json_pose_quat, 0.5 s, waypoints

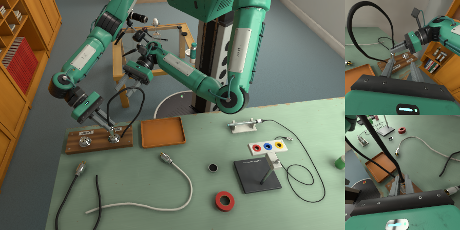R 638 146 103, -29 75 -60, 94 35 -2, 14. L 521 75 150, 94 21 -28, 23 -97 3, 46. Camera 796 665 731, -43 -49 -76, -74 67 0
{"right": {"position": [0.638, 0.146, 0.103], "rotation": [0.375, -0.512, -0.732, -0.249], "gripper": 0.014}, "left": {"position": [0.521, 0.075, 0.150], "rotation": [0.057, -0.794, -0.102, -0.596], "gripper": 0.046}}

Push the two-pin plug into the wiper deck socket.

{"right": {"position": [0.638, 0.146, 0.090], "rotation": [0.376, -0.513, -0.730, -0.249], "gripper": 0.000}}
